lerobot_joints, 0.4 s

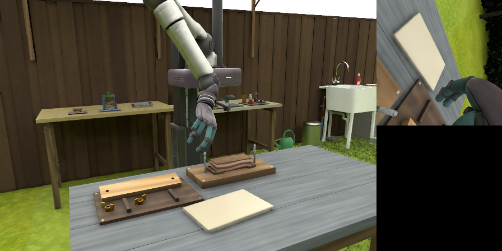R joints 54 65 34 125 27 -57 -89, 421 -201 141, -9 -55 -83, 99 -1 -10, 73, tips 15 3 125, 23 91 126, 6 91 126, -10 40 66, -21 39 60. Torso joints 890. Base. Camera 1225 -573 397, -90 39 -21, 40 92 -2
{"j1.pos": 54.1, "j2.pos": 65.0, "j3.pos": 33.8, "j4.pos": 125.1, "j5.pos": 27.3, "j6.pos": -57.4, "j7.pos": -89.0, "grip.pos": 76, "thumb_x.pos": 14.7, "thumb_y.pos": 3.1, "thumb_z.pos": 124.6, "index_x.pos": 23.3, "index_y.pos": 90.6, "index_z.pos": 125.6, "middle_x.pos": 6.5, "middle_y.pos": 90.7, "middle_z.pos": 125.7, "ring_x.pos": -9.6, "ring_y.pos": 40.0, "ring_z.pos": 65.7, "little_x.pos": -21.3, "little_y.pos": 39.0, "little_z.pos": 59.6, "t1.pos": 890.3, "forward.pos": 0.0, "left.pos": 0.0, "turn_left.pos": 0.0}

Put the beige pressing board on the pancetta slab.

{"j1.pos": 62.9, "j2.pos": 65.1, "j3.pos": 28.7, "j4.pos": 111.0, "j5.pos": 25.0, "j6.pos": -33.7, "j7.pos": -95.2, "grip.pos": 75, "thumb_x.pos": 14.8, "thumb_y.pos": 3.3, "thumb_z.pos": 124.6, "index_x.pos": 23.3, "index_y.pos": 90.8, "index_z.pos": 125.6, "middle_x.pos": 6.4, "middle_y.pos": 90.0, "middle_z.pos": 125.7, "ring_x.pos": -9.7, "ring_y.pos": 40.0, "ring_z.pos": 65.6, "little_x.pos": -21.1, "little_y.pos": 39.0, "little_z.pos": 59.6, "t1.pos": 890.2, "forward.pos": 0.0, "left.pos": 0.0, "turn_left.pos": 0.0}
